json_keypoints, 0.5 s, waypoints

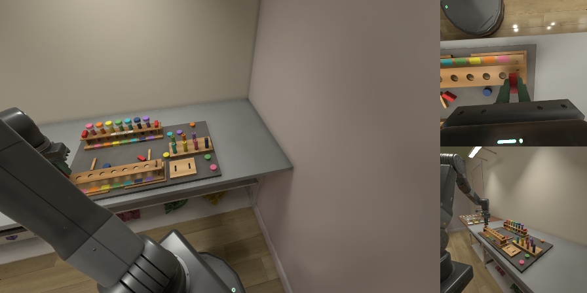R 575 40 117, 0 0 -100, 53 85 0, 15. Base. Camera -113 -59 654, 48 -51 -71, -73 -68 0
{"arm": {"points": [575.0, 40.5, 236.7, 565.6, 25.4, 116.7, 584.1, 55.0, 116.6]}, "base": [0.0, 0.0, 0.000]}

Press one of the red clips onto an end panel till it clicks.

{"arm": {"points": [578.2, 53.7, 233.3, 570.4, 42.0, 113.4, 585.4, 64.8, 113.3]}, "base": [-0.1, -0.1, 0.000]}
